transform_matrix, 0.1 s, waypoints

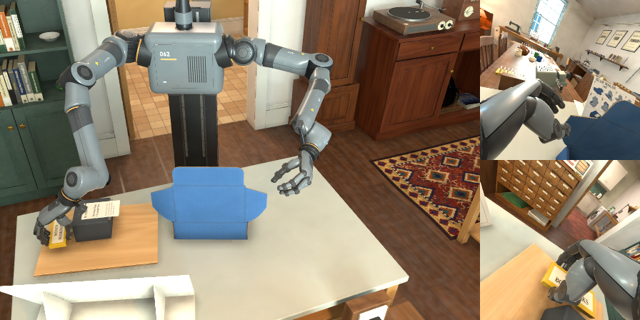R 714 -347 855, 2 -1 -100, 28 -96 2, 44, tips 17 16 124, 26 76 124, 6 76 124, -15 76 121. L 635 329 1011, 33 -84 -43, -93 -36 -1, 31, tips 17 -23 123, 26 -71 125, 6 -71 124, -13 -40 66. Base. Camera 1665 204 1829, -81 0 -58, 0 100 1
right matrix: 0.960 0.279 0.015 0.714 0.280 -0.960 -0.014 -0.347 0.011 0.018 -1.000 0.855; gripper: 0.044; thumb: 0.017 0.016 0.124; index: 0.026 0.076 0.124; middle: 0.006 0.076 0.124; ring: -0.015 0.076 0.121
left matrix: 0.145 -0.931 0.334 0.635 -0.401 -0.364 -0.841 0.329 0.905 -0.012 -0.426 1.011; gripper: 0.031; thumb: 0.017 -0.023 0.123; index: 0.026 -0.071 0.125; middle: 0.006 -0.071 0.124; ring: -0.013 -0.040 0.066
base: 0.000 0.000 0.000

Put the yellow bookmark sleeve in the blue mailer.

right matrix: 0.962 0.271 0.016 0.714 0.271 -0.962 -0.014 -0.347 0.011 0.018 -1.000 0.868; gripper: 0.029; thumb: 0.018 0.040 0.119; index: 0.025 0.063 0.122; middle: 0.006 0.068 0.123; ring: -0.015 0.072 0.120
left matrix: 0.141 -0.933 0.331 0.635 -0.411 -0.360 -0.838 0.330 0.901 -0.018 -0.434 1.010; thumb: 0.017 -0.022 0.123; index: 0.025 -0.069 0.124; middle: 0.006 -0.070 0.125
base: 0.000 0.000 -0.001
